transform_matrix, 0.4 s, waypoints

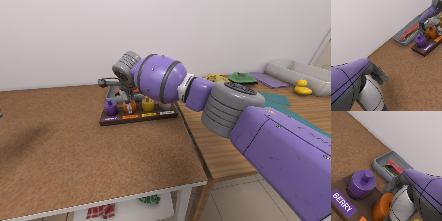R 716 46 51, 2 0 -100, 98 19 2, 73, tips 15 3 125, 21 91 126, 3 90 125, -13 91 121. L 524 364 162, 3 -1 -100, -99 14 -3, 72, tips 15 -3 124, 21 -90 126, 4 -90 125, -13 -91 121. Base. Head -11 35. Camera 212 -17 368, 80 -16 -58, -20 -98 0
right matrix: -0.192 0.981 0.017 0.716 0.981 0.192 0.001 0.046 -0.002 0.017 -1.000 0.051; gripper: 0.073; thumb: 0.015 0.003 0.125; index: 0.021 0.091 0.126; middle: 0.003 0.090 0.125; ring: -0.013 0.091 0.121
left matrix: -0.143 -0.989 0.029 0.524 -0.990 0.143 -0.008 0.364 0.004 -0.030 -1.000 0.162; gripper: 0.072; thumb: 0.015 -0.003 0.124; index: 0.021 -0.090 0.126; middle: 0.004 -0.090 0.125; ring: -0.013 -0.091 0.121
base: 0.000 0.000 0.000
head: -0.200 0.619

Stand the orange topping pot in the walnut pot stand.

right matrix: -0.192 0.981 0.017 0.714 0.981 0.192 0.001 0.045 -0.002 0.017 -1.000 0.051; middle: 0.004 0.090 0.125
left matrix: -0.143 -0.989 0.029 0.524 -0.990 0.143 -0.008 0.364 0.004 -0.030 -1.000 0.161; thumb: 0.015 -0.003 0.125
